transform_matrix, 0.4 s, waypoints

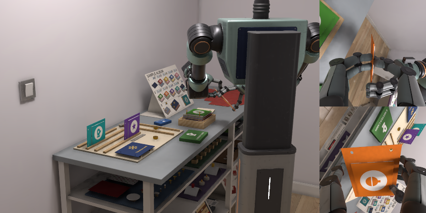R 587 -14 166, 3 70 -71, -24 70 68, 120, tips 0 -71 146, 12 67 146, -12 66 147. L 639 23 204, 20 -73 -65, -6 -67 74, 0, tips 0 9 129, 12 -8 130, -12 -8 130. Base. Camera -1579 542 741, 96 -8 -26, -9 -100 0
right matrix: -0.971 -0.237 0.033 0.587 -0.147 0.698 0.701 -0.014 -0.190 0.676 -0.712 0.166; gripper: 0.120; thumb: 0.000 -0.071 0.146; index: 0.012 0.067 0.146; middle: -0.012 0.066 0.147
left matrix: 0.977 -0.059 0.203 0.639 0.111 -0.671 -0.733 0.023 0.180 0.739 -0.649 0.204; gripper: 0.000; thumb: 0.000 0.009 0.129; index: 0.012 -0.008 0.130; middle: -0.012 -0.008 0.130
base: 0.000 0.000 0.000

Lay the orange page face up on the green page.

right matrix: -0.971 -0.237 0.033 0.587 -0.147 0.698 0.701 -0.014 -0.189 0.676 -0.712 0.166; gripper: 0.102; thumb: 0.000 -0.065 0.147; index: 0.012 0.063 0.147; middle: -0.012 0.062 0.147
left matrix: 0.977 -0.059 0.202 0.639 0.111 -0.671 -0.733 0.023 0.179 0.739 -0.649 0.204; thumb: 0.000 0.004 0.125; index: 0.012 -0.004 0.127; middle: -0.012 -0.003 0.128
